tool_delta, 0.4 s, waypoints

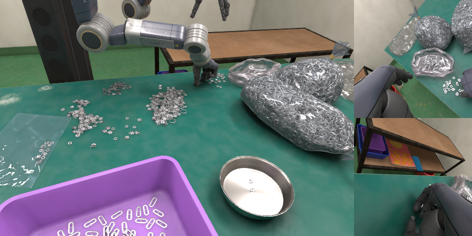R 105 441 788, -1 100 0, 48 0 88, 8, tips 18 30 106, 18 63 108, 6 43 74, -10 40 66, -21 39 60. L 126 225 914, 0 100 0, -99 0 12, 96, tips 15 12 123, 21 -106 124, 4 -106 125, -13 -107 122, -28 -104 102. Camera 438, 2 61 79, 100 -4 0

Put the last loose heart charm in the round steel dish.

R499500503500500500499t500502500i500498500m500500500r500500499l500500500 L500500500500500500500
